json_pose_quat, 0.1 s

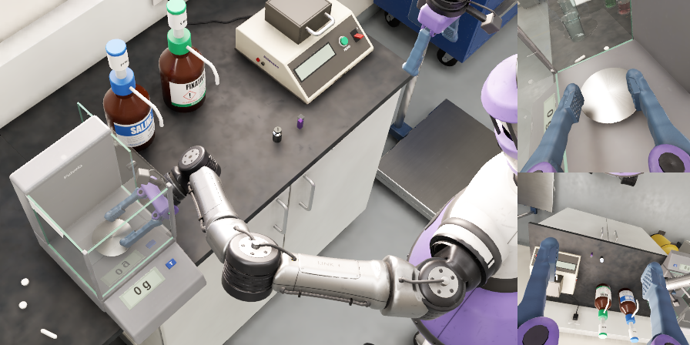R 308 10 510, 0 0 -100, 0 100 0, 100. L 613 539 125, 22 90 -38, 97 -23 3, 54. Camera -91 896 1541, 36 -40 -85, -71 -70 3
{"right": {"position": [0.308, 0.010, 0.510], "rotation": [0.000, 0.001, 1.000, 0.001], "gripper": 0.100}, "left": {"position": [0.613, 0.539, 0.125], "rotation": [0.337, -0.647, -0.522, -0.442], "gripper": 0.054}}

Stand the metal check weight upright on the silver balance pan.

{"left": {"gripper": 0.048}}
